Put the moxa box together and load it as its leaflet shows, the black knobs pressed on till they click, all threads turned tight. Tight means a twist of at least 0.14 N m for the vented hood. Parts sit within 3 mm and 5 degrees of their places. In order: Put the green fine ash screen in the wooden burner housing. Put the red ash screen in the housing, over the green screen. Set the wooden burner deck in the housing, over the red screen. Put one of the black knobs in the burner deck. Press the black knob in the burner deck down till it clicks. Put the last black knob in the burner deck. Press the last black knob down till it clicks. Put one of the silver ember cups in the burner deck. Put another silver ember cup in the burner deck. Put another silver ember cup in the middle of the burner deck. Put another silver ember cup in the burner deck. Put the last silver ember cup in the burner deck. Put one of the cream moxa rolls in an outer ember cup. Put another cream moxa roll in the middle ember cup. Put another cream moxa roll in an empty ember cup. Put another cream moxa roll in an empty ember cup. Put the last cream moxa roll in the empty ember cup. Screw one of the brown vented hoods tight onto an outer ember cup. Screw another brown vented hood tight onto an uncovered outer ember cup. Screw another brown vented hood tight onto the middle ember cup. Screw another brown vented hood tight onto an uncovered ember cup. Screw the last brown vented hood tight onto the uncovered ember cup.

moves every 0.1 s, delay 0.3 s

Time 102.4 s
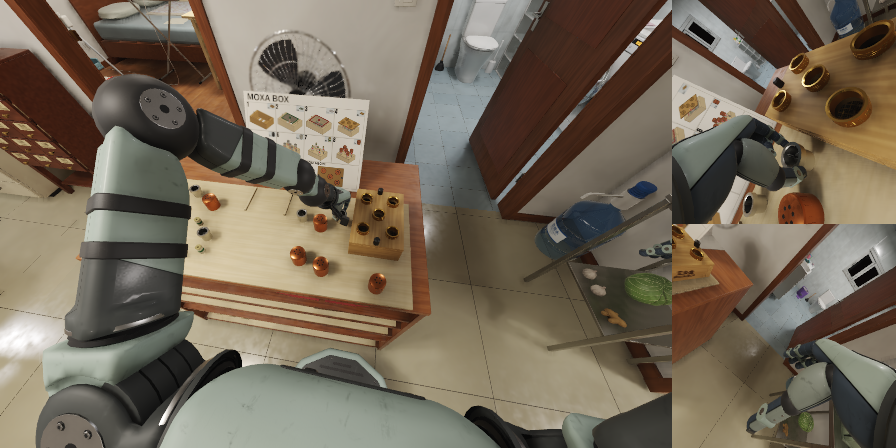C555 R628577283500600500523500597081t513490603i518589604m503590605r489590602e568500255 L505623356500600500445500417019t513483604i513439606m505463558r491466552e448527308 E511554

L544482510
L552490512
L553494512
L552495511500500500500
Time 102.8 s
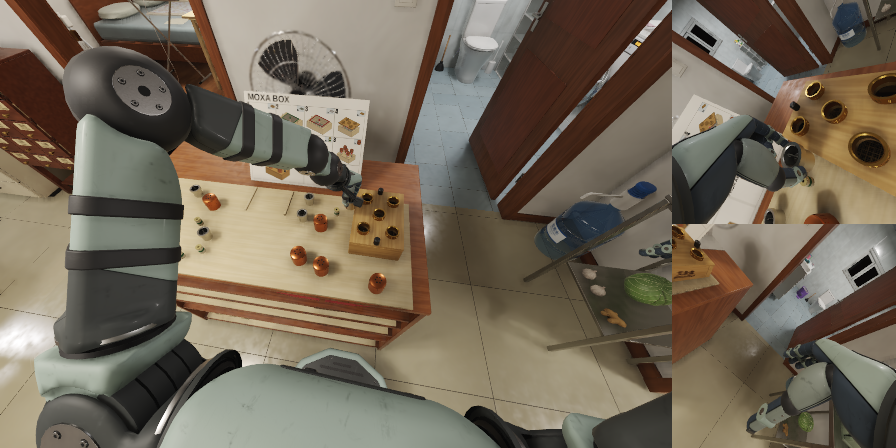C555 R628577283500600500523500597081t513490603i518589604m503590605r489590602e568500255 L517614359500600500445500417019t513483604i513439606m505463558r491465551e457523305 E511554

L548496510
L538500508
L525505505
L511504502
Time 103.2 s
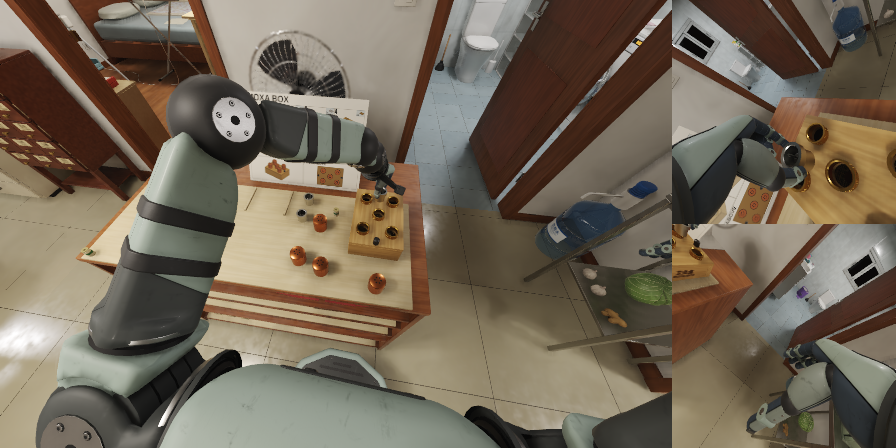C555 R628577283500600500523500597081t513490603i518589604m503590605r489590602e568500255 L539612364499600499445499417019t513483604i513439606m505463558r491465551e474530305 E511554

L502501500
hold
hold
L498506500502500499500
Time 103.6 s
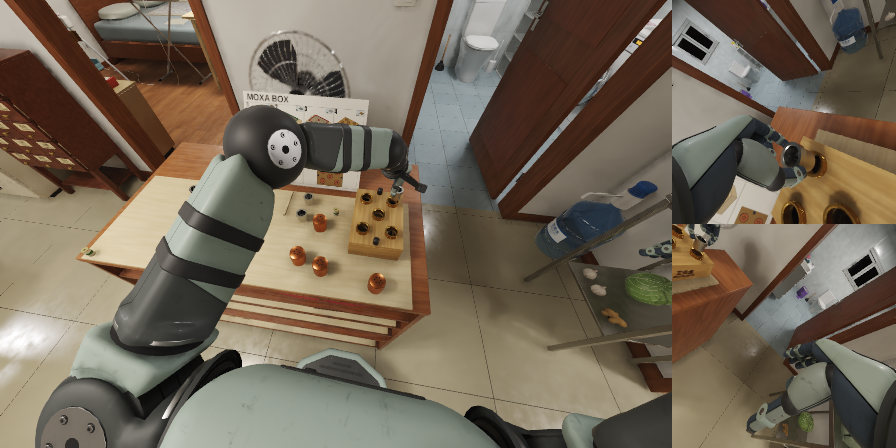C555 R627577283500600500523500597081t513490603i518589604m503590605r489590602e567500255 L546613366500600500445499417019t513483604i513439606m505463558r491465551e481535305 E511554

L498514500504500499500
L498518499503500499500
L498517499
L498516499
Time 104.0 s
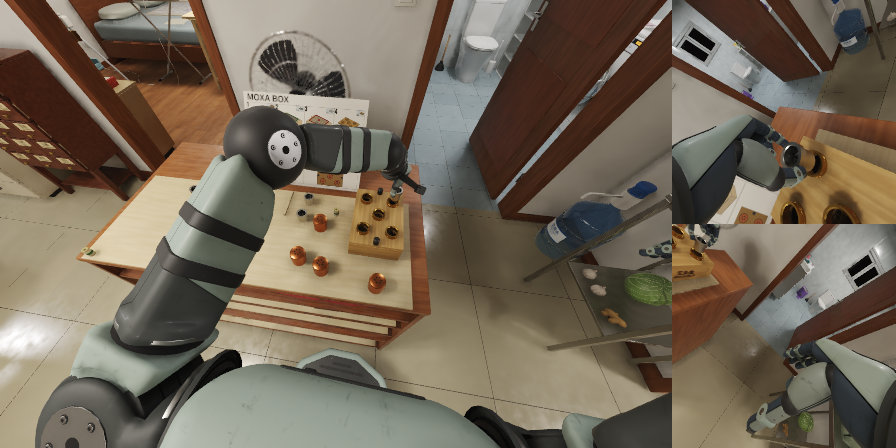C555 R628577283500600500523500597081t513490603i518589604m503590605r489590602e568500255 L545616366500600502445502417019t513483604i513439606m505463558r491465551e481536306 E511554

L499513499
L499508499
hold
hold
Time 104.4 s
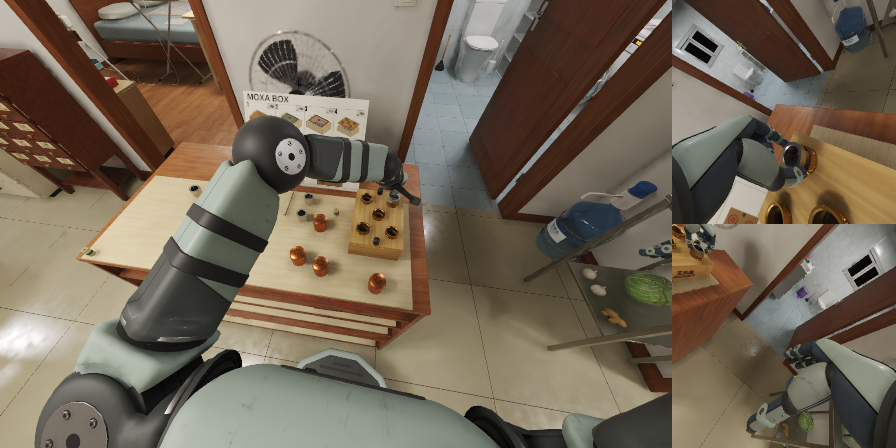C555 R628577283500600500523500597081t513490603i518589604m503590605r489590602e568500255 L545623366501600503445503417019t513483604i513439606m505463558r491465551e481539307 E511554

Lt500497500i500503500
L499499499t500499500i500501500
Lt500501500i500499500
hold
L499498499t500501500i500499500
L498496499t500501500i500499500
L498488499t500503500i500497500
L495480500t500505500i500494500m500500501r500500501e493491499
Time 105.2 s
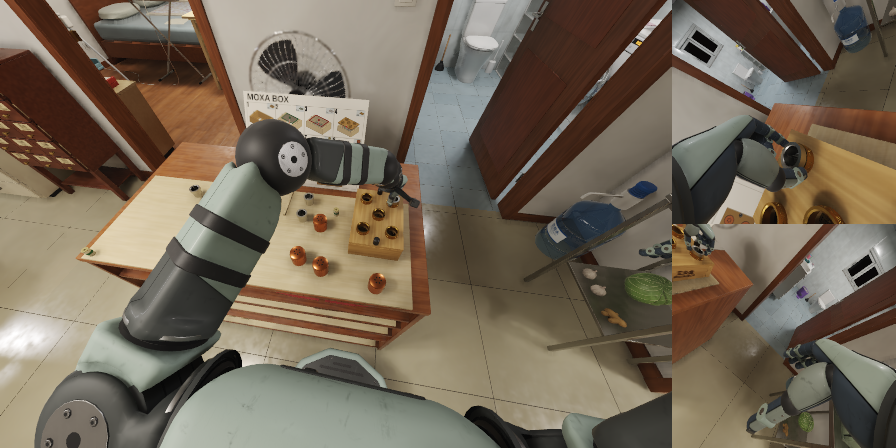C555 R628577283500600500523500597081t513490603i518589604m503590605r489590602e568500255 L545624366501600503445503417021t513484604i513438606m505463558r491465551e482540307 E511554

L479479504499500500500m500500503r500501502e481488503
L461487508497500501500m500500504r500501503
L450496510497500501500
L447504511m500500502r500500502
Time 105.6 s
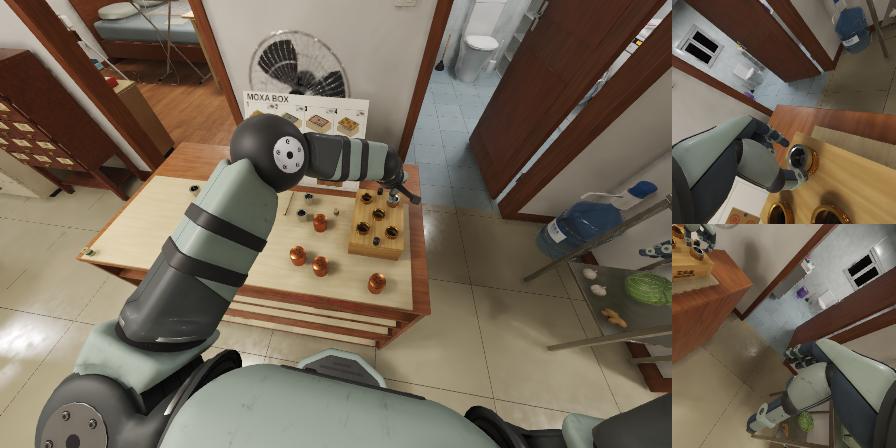C555 R628577283500600500523500597081t513490603i518589604m503590605r489590602e567500255 L544618366501600503445503417027t513488604i513433606m505463558r491465552e477536307 E511554

L447508511499500500500
L447510510
L448511510
L448512510
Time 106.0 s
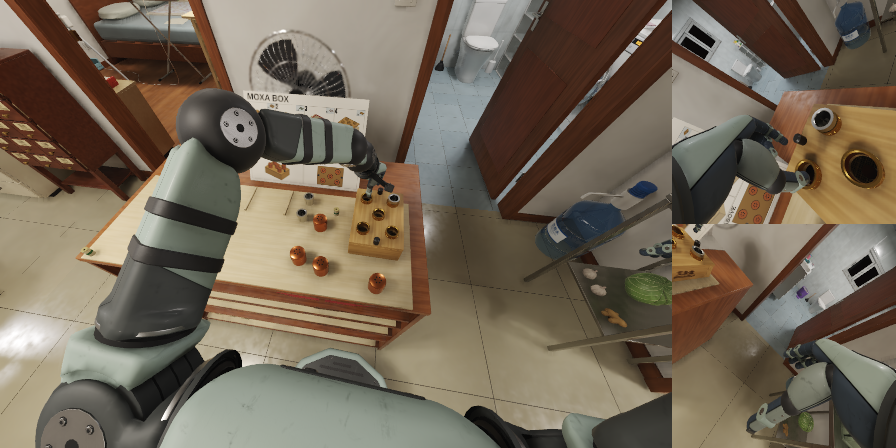C555 R628577283500600500523500597081t513490603i518589604m503590605r489590602e568500255 L522618371500600500445500417029t513489604i513432606m505464562r491466555e463532310 E511554

L448513510
L448513510
L449513510
L451513509
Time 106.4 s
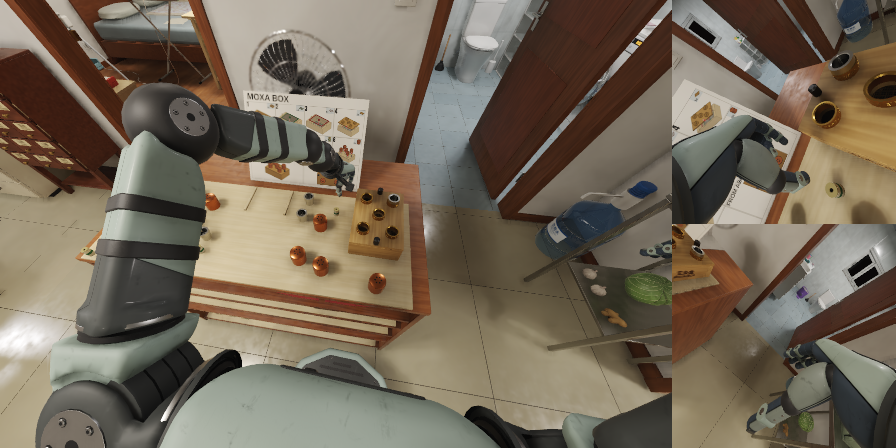C555 R628577283500600500523500597081t513490603i518589604m503590605r489590602e568500255 L503622375500600500445500417029t513489604i513432606m505464562r491466555e448533312 E511554

L462511507
L474509504
L487504502
hold
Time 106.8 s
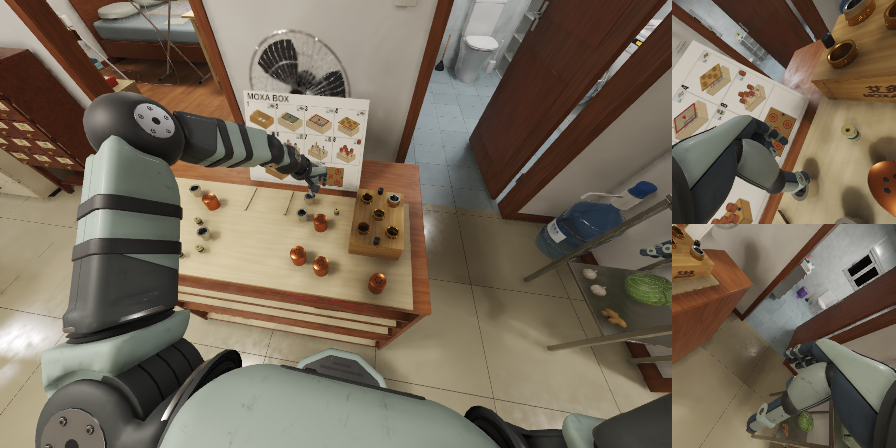C555 R628577283500600500523500597081t513490603i518589604m503590605r489590602e568500255 L483628380500600500445500417029t513489604i513432606m505464562r491466555e437536312 E511554

hold
L500499499
hold
hold
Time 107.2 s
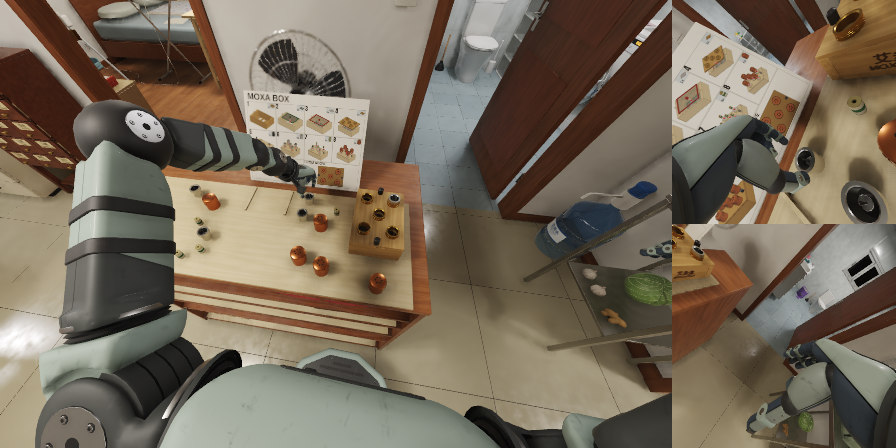C555 R628577283500600500523500597081t513490603i518589604m503590605r489590602e568500255 L478630381500600500445500417029t513489604i513432606m505464562r491466555e435537312 E511554

hold
L501500499
hold
L500499499
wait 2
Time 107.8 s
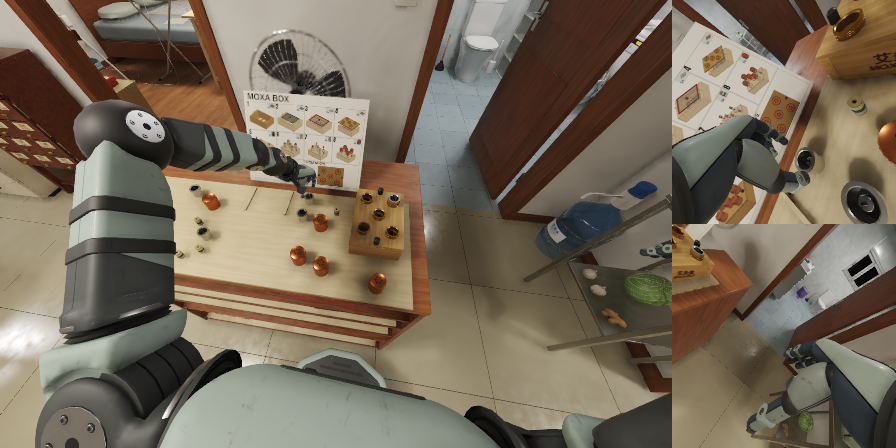C555 R628577283500600500523500597081t513490603i518589604m503590605r489590602e568500255 L478630381500600500445500417029t513489604i513432606m505464562r491466555e436537312 E511554

L499507499e499508504
L499515499e499514506
L499519500
L499515500
L500509499
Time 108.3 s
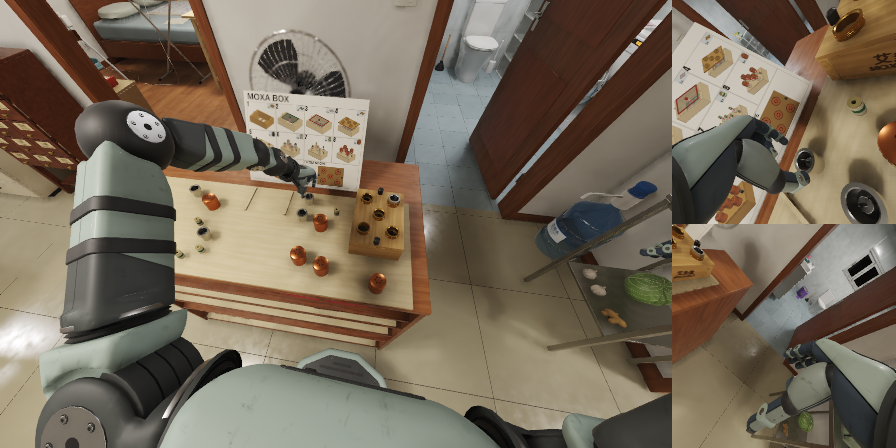C555 R628577283500600500523500597081t513490603i518589604m503590605r489590602e568500255 L478632381500600500445500417029t513489604i513432606m505464562r491466555e435540313 E511554

hold
hold
hold
L499499499t500498500i500501500
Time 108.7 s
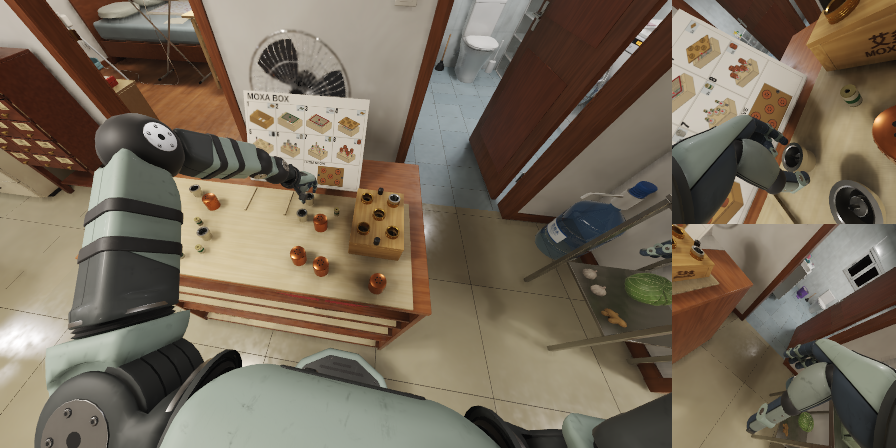C555 R628577282500600500523500597081t513490603i518589604m503590605r489590602e568500255 L478637381500600500445500417029t513489604i513432606m505464562r491466555e436542314 E511554

Lt500495500i500505500
Lt500495500
Lt500495500i500505500
Lt500496500i500506500
Lt500496500i500506500
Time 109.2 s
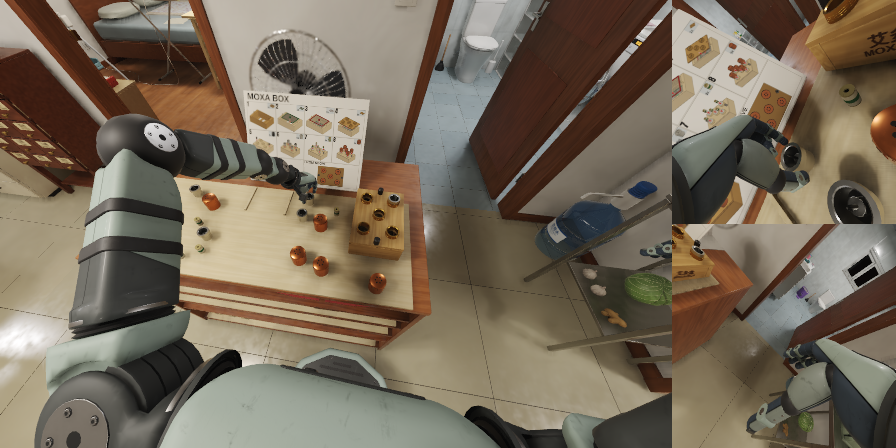C555 R628577283500600500523500597081t513490603i518589604m503590605r489590602e568500255 L478637381500600500445500417024t513486604i513435606m505464562r491466555e436542314 E511554

L499499499t500501500i500502500
Lt500496499i500505498m500500499r500500499
L500497498m500500498r500500498
L502487498t500494499i500505499m500500497r500500497
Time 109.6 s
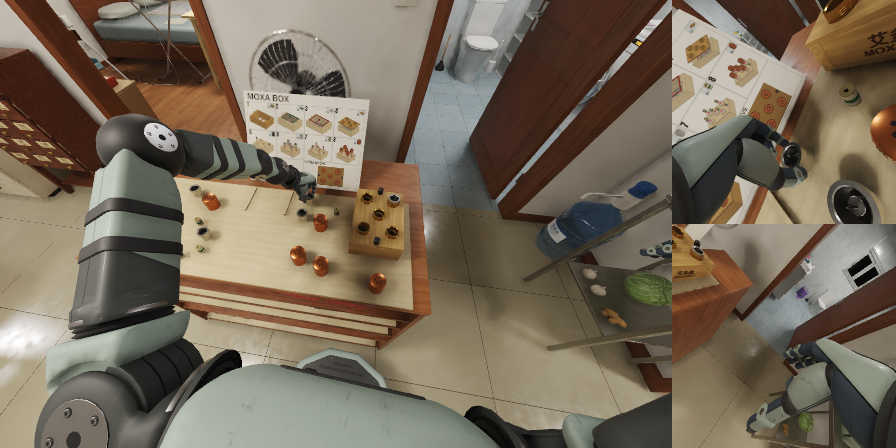C555 R628577283500600500523500597081t513490603i518589604m503590605r489590602e568500255 L478637381500600500445500417020t513484605i512439606m505464562r491466555e436542314 E511554

L506475497i501505500m500500497
L520466494r500499498
L534464490m500500498
L545468488
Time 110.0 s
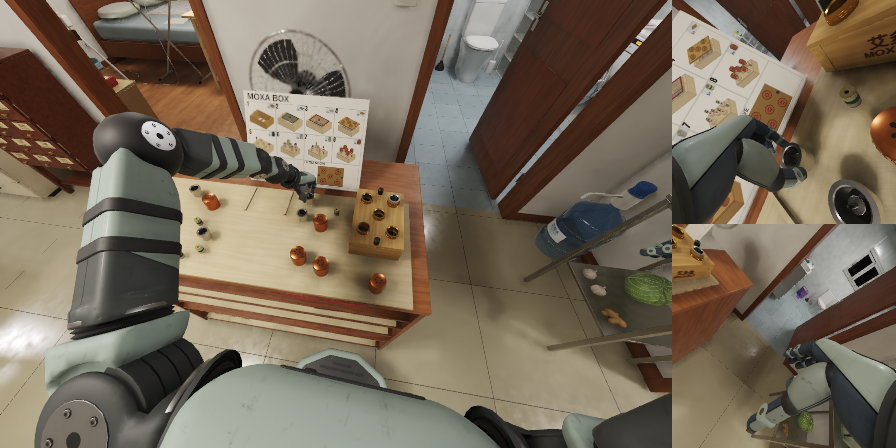C555 R628577282500600500523500597081t513490603i518589604m503590605r489590602e568500255 L479634380500600500445500417019t512484604i512440605m505463560r491466553e436539313 E511554

L550474487
L552478486
L552479486
L551482486
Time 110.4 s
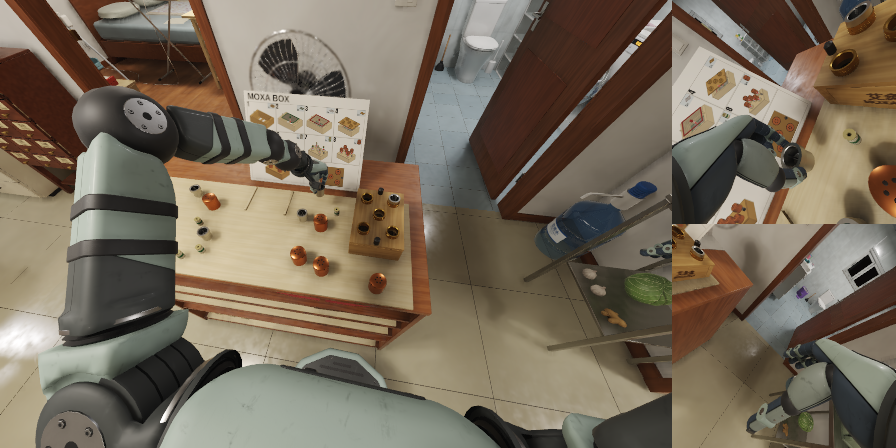C555 R628577283500600500523500597081t513490603i518589604m503590605r489590602e568500255 L493621377500600500445500417019t512484604i513440606m505463557r491465551e445530310 E511554

L550485487
L540490489
L528494491
L514497495
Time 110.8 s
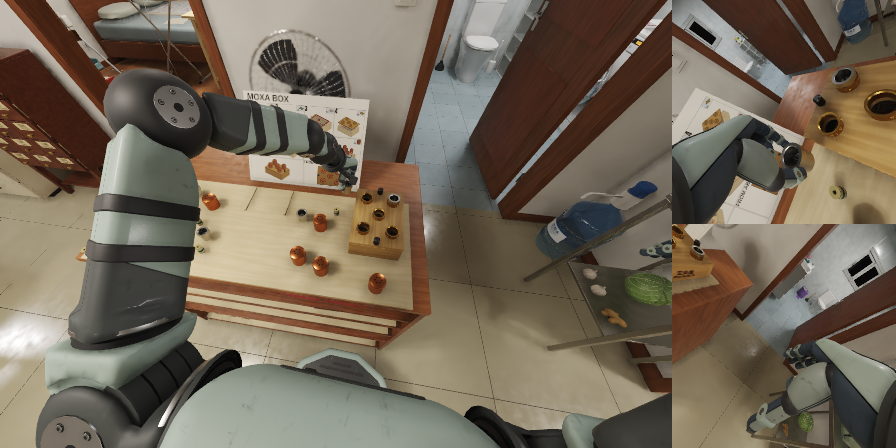C555 R628577283500600500523500597081t513490603i518589604m503590605r489590602e568500255 L515613372500600500445500417019t512484604i513440606m505463557r491465551e460527308 E511554

hold
hold
hold
hold
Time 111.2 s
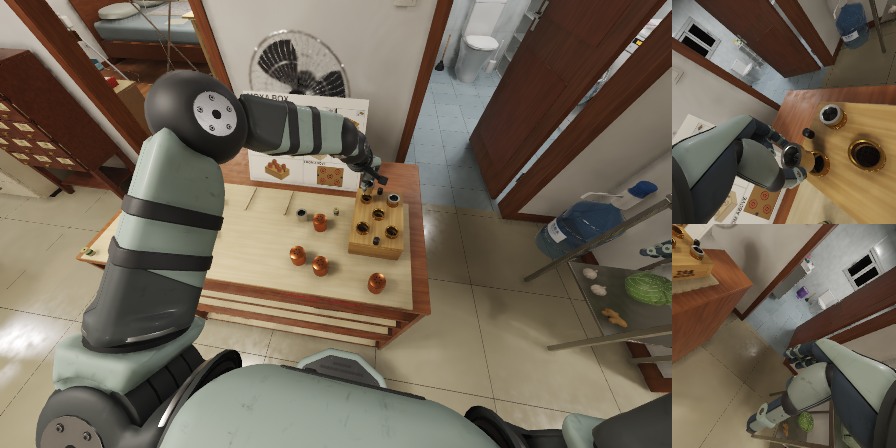C555 R628577283500600500523500597081t513490603i518589604m503590605r489590602e568500255 L525611369500600500445499417019t512484604i513440606m505463557r491465551e465527307 E511554

hold
L499506500
L499512501500500499500t501495500i500505499r500500499
L499516501501500498500e498513509
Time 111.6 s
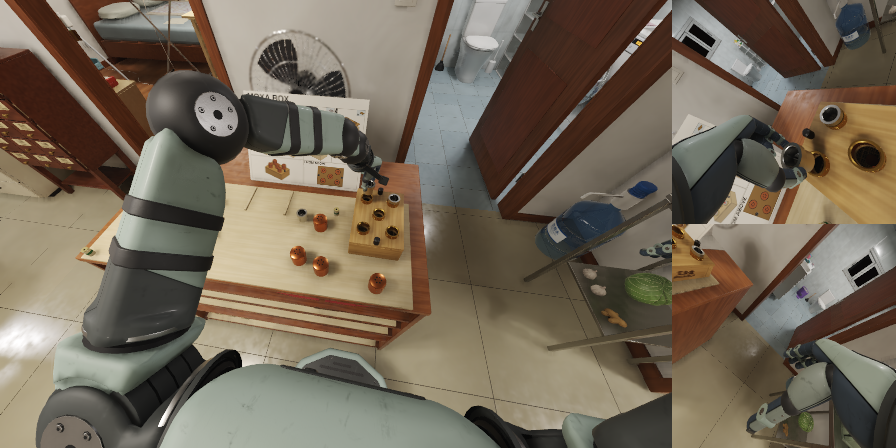C555 R628577283500600500523500597081t513490603i518589604m503590605r489590602e568500255 L525611369500600500445500417019t512484604i513440606m505463557r491465551e465527307 E511554

L498516500
L498516499
L499514499
L500513499
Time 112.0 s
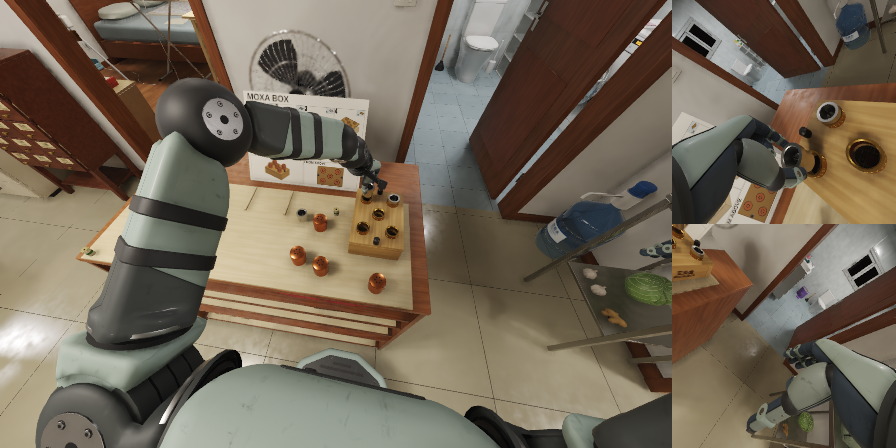C555 R628577283500600500523500597081t513490603i518589604m503590605r489590602e568500255 L526616370501600500445501417019t513484605i512440606m505463557r491465551e464531309 E511554

L499511499
L499507499
hold
hold
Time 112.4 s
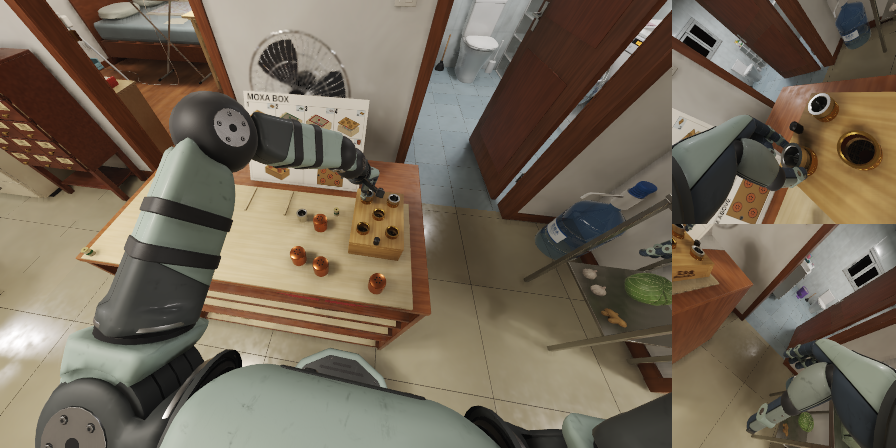C555 R628577283500600500523500597081t513490603i518589604m503590605r489590602e568500255 L526622370501600500445501417019t513484605i512440606m505463557r491465551e465535311 E511554

hold
Lt500497500i500502500
L499499499t500501500i500501500
Li500499500
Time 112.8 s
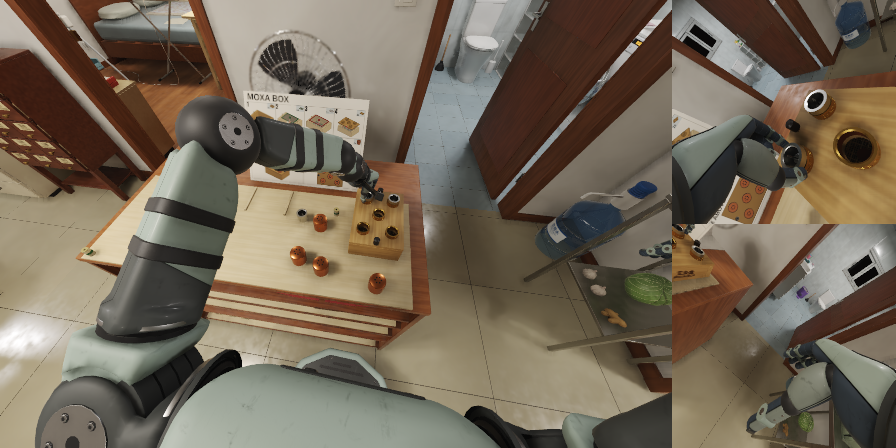C555 R628577283500600500523500597081t513490603i518589604m503590605r489590602e568500255 L526623370502600501445501417019t513484605i512440605m505463557r491465551e466535311 E511554

Lt500501500
L498499499t500501500i500499500
L498496499t500501500i500499500
L498488499t500505500i500495500
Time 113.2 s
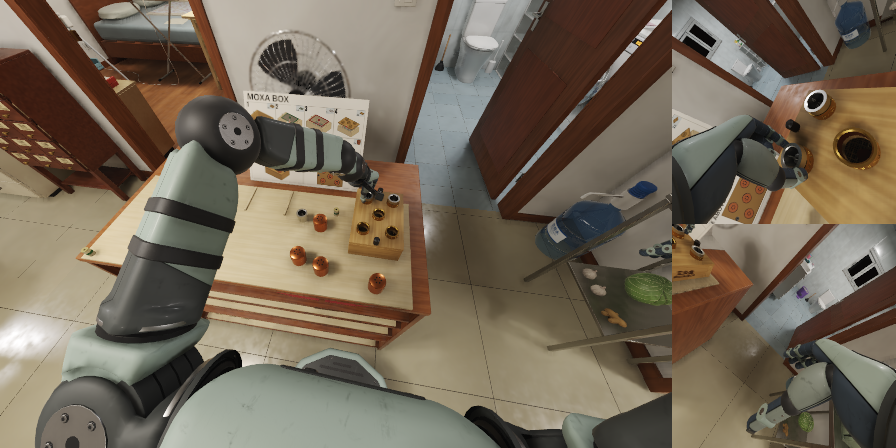C555 R628577283500600500523500597081t513490603i518589604m503590605r489590602e568500255 L526623369501600500445501417021t512485605i512439606m505463557r491465551e466535311 E511554

L496481499i500493500m500500502r500501502
L482481497t500503500i500495500m500500504r500501504
L466485495499500501500
L454495494m500500503
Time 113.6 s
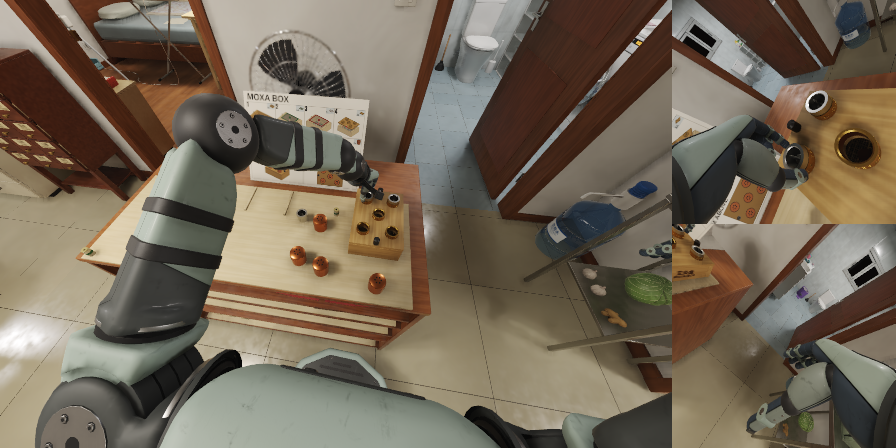C555 R628577282500600500523500597081t513490603i518589604m503590605r489590602e568500255 L525621369501600500445501417026t512488605i512436606m505463557r491465551e465532310 E511554

L450504493500500501500r500500501
L450511493r500500501
L451515493
L453517493
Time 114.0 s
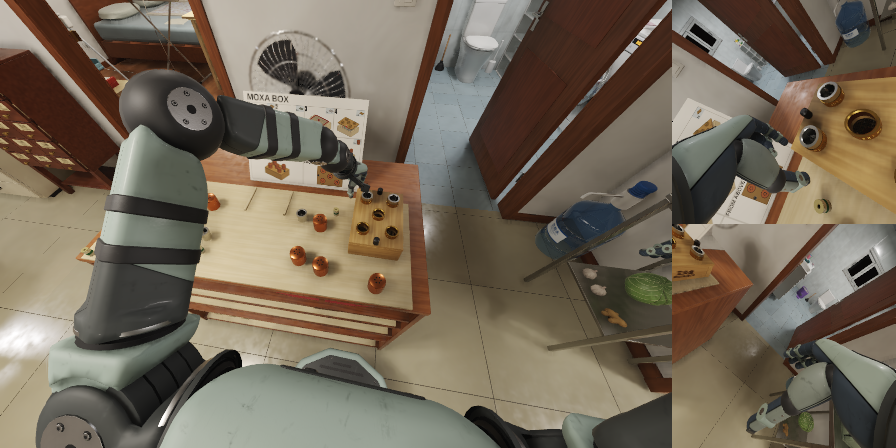C555 R628577283500600500523500597081t513490603i518589604m503590605r489590602e568500255 L511617368500600500445500417029t512490605i512432606m505464562r491466554e452526308 E511554

L453517493e464508500
L453516493e464509498
L455516494e467509497
L465513495e476508497
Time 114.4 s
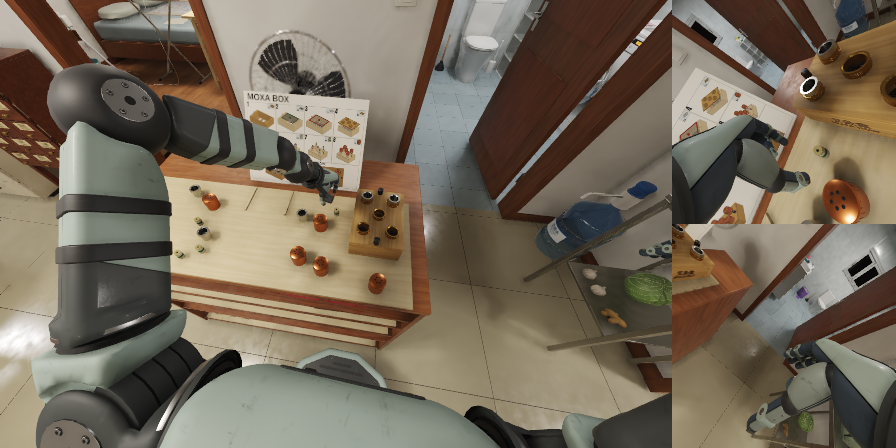C555 R628577283500600500523500597081t513490603i518589604m503590605r489590602e568500255 L492623365500600500445500417029t512490605i512432606m505464562r491466555e437527307 E511554

L477509496e485506499
L489505498e494504500
L497501499e499502501
Le501501501
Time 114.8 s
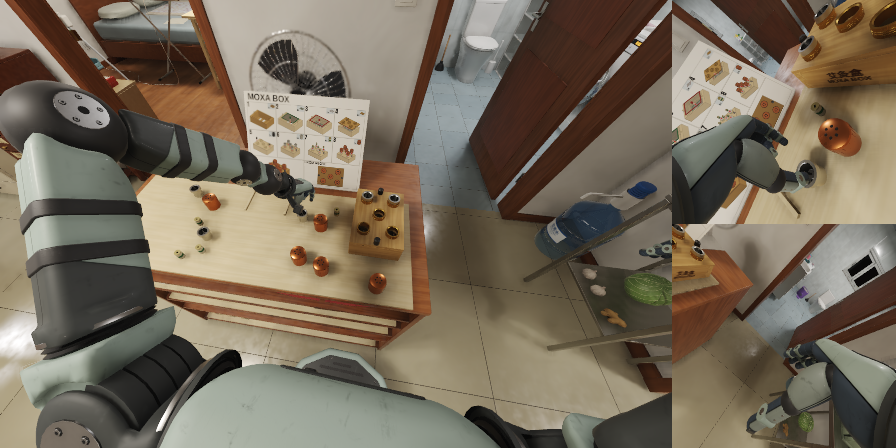C555 R628577283500600500523500597081t513490603i518589604m503590605r489590602e569500255 L476629363500600500445500417029t512490605i512432606m505464562r491466555e427530306 E511554

hold
L499501499
L499507499
L500514499
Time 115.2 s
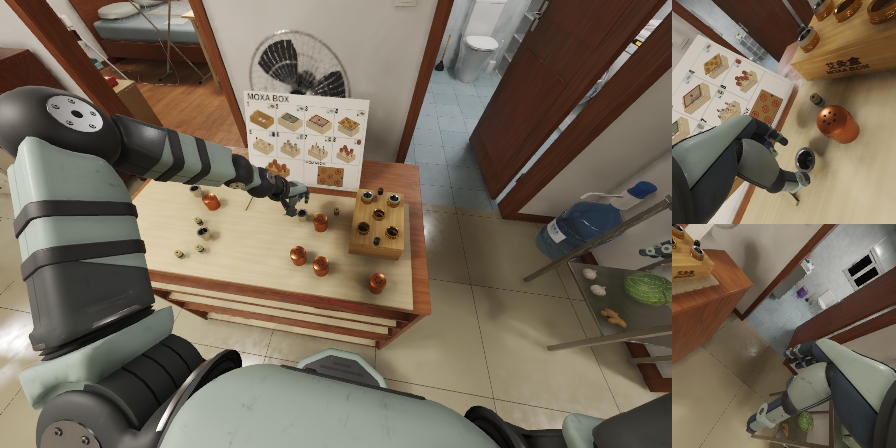C555 R628577283500600500523500597081t513490603i518589604m503590605r489590602e568500255 L474630363500600500445500417029t512490605i512432606m505464562r491466555e426531306 E511554

L500517499
L500515500
L500509500
hold
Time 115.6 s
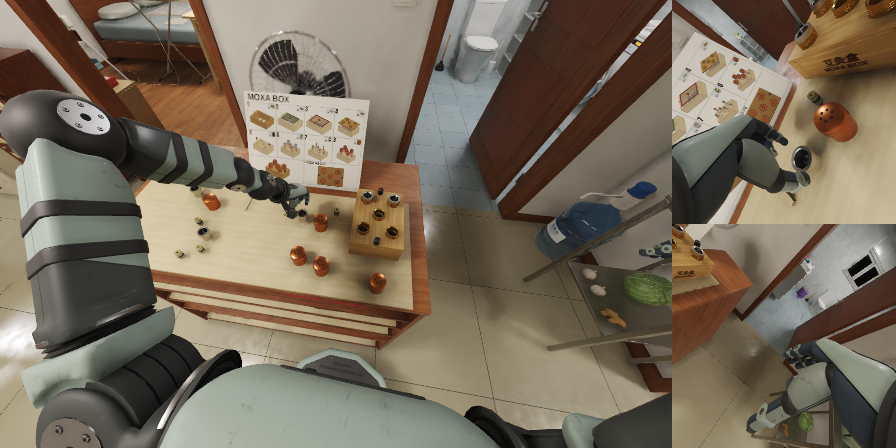C555 R628577283500600500523500597081t513490603i518589604m503590605r489590602e568500255 L474634363500600500445500417029t512490605i512432606m505464562r491466555e427534308 E511554

hold
hold
L500499498t500497500i500504500
Lt500495500i500506500
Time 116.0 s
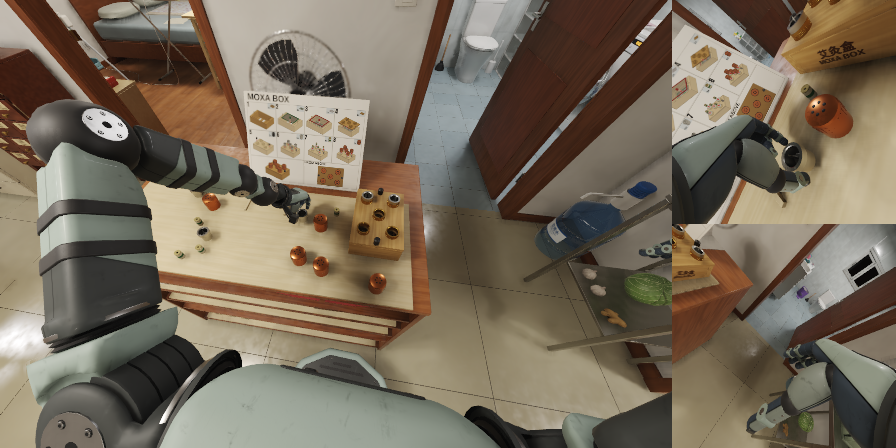C555 R628577283500600500523500597081t513490603i518589604m503590605r489590602e568500255 L474637363500600500445500417029t512490605i512432606m505464562r491466555e427535309 E511554

hold
Lt500495500i500507500
Lt500495500i500507500
Lt500495500i500505500
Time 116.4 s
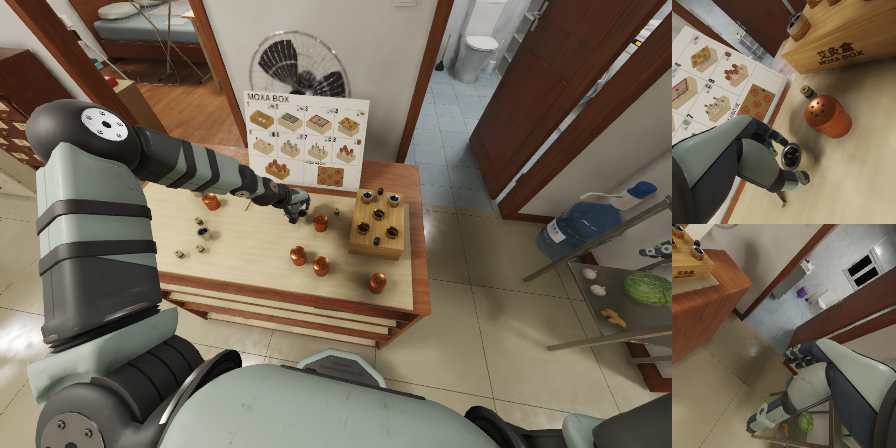C555 R628577283500600500523500597081t513490603i518589604m503590605r489590602e568500255 L474637363500600500445500417024t512487605i512436606m505464562r491466555e427535309 E511554

Lt500495499i501505499
Li501506498m500500498r500500498
L499493499m500500497
L500483499t501495499r500500497
